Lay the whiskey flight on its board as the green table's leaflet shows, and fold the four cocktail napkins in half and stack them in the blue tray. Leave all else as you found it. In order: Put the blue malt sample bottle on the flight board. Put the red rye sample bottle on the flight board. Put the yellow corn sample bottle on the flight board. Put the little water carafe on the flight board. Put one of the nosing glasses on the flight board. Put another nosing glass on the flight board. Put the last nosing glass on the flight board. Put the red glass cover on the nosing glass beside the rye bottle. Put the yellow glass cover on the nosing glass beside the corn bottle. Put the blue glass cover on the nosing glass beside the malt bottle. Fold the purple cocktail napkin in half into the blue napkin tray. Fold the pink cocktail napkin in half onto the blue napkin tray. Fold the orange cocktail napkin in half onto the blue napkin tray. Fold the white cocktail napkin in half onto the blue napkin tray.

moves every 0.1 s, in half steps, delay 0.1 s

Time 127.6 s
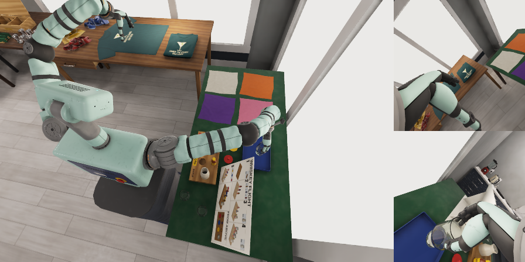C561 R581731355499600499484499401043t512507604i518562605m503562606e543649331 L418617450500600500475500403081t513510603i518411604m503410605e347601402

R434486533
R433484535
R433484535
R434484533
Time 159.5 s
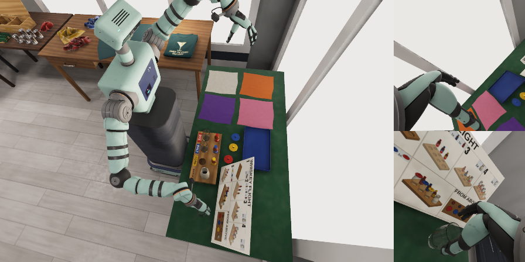C561 R497750276501600500581499441069t513499605i518580605m503580606e405699305 L543617421500600500403500523081t513510603i518411604m503410605e493601491

R499524497t500501500i500499500
R498524504t500503500i500497500
R498520504t500499500i499500500
R498512504i500501500
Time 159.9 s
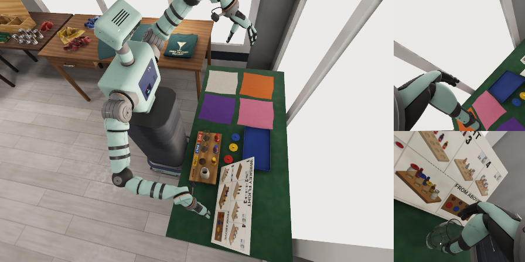C561 R497755274502600500581498441065t513501605i518578605m503579606e406701306 L543617421500600500403500523081t513510603i518411604m503410605e493601491

R499506502i500501500
hold
hold
R498496504
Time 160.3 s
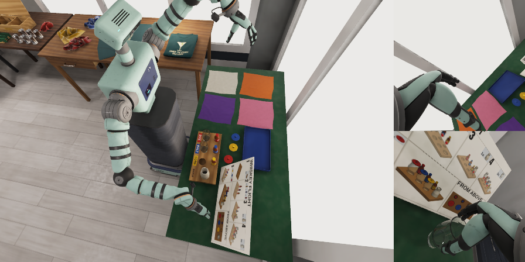C561 R497758274502600500581498441066t513500605i518579605m503579606e406702307 L543617421500600500403500523081t513510603i518411604m503410605e493601491

hold
Rt500501500i500498500m500498500
Rt500504500i500495500m500496500
Rm500495500
Rt500504500i500495500m500495500
Rt500504500i500495500m500495500
Ri500495500m500495500
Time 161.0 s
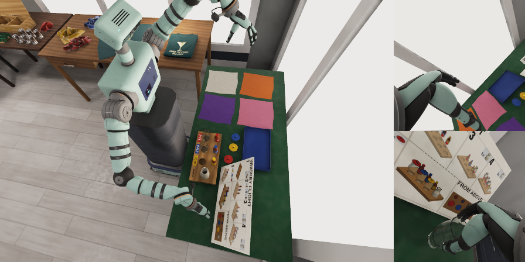C561 R497758274502600500581498441057t513504605i518573605m504574606e406702307 L543617421500600500403500523081t513510603i518411604m503410605e493601491

Rt500504500i500495500m500495500
Ri500495500m500495500
Rt500504500i500495500m500494500
Rt500499500i500495500m500494500
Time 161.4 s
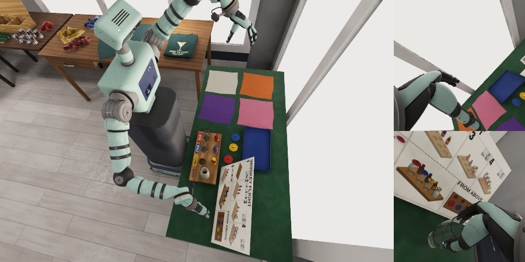C561 R497758274502600500581498441047t513507605i518567605m504568606e406702307 L543617421500600500403500523081t513510603i518411604m503410605e493601491

Ri500501500m500494500
Rt500506499i500497499m500499499
Rt500514499i500493499m500499499
Rt501520498i500490498m500497498
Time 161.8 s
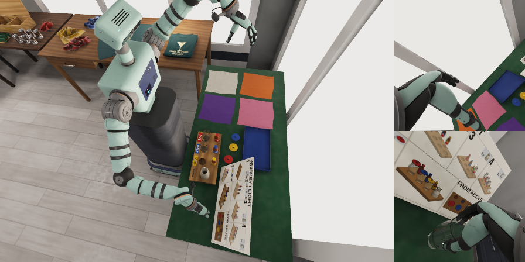C561 R497758274502600500581498441045t513507604i518565605m504565606e406702307 L543617421500600500403500523081t513510603i518411604m503410605e493601491

Rt501517499m500495499
Rt501518498i499488498m500492498
hold
hold
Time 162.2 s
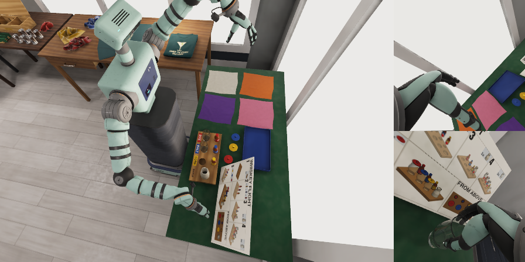C561 R497758274502600500581498441043t513509605i518565605m503565605e406702307 L543617421500600500403500523081t513510603i518411604m503410605e493601491

R499492502
R499488502
R499480502
R498472506
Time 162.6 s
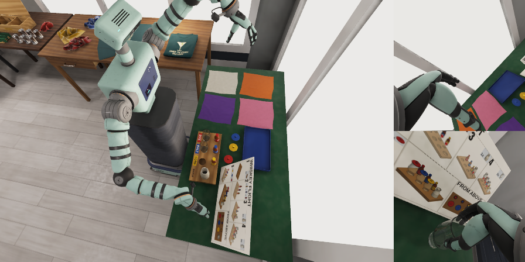C561 R497757274502600500581498441043t513509605i517564605m503565605e406701307 L543617421500600500403500523081t513510603i518411604m503410605e493601491

R496460514
R497450523
R498444530
R498442536
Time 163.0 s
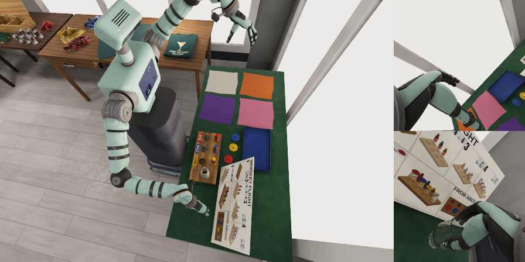C561 R497748278502600499581498441043t513509605i517564605m503565605e404698305 L543617421500600500403500523081t513510603i518411604m503410605e493601491

R497440538
R498444540499498502500
R499452548499492502500
R499458554502488501500
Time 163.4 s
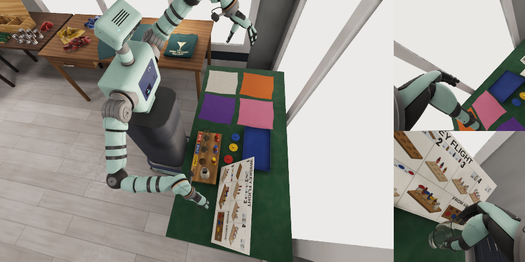C561 R497736286501600499581498442043t513509605i517564605m503565605e402695303 L543617421500600500403500523081t513510603i518411604m503410605e493601491

R499460558502486501500
R501462559500484500500
R501464559500482500500
R501466559500484500500
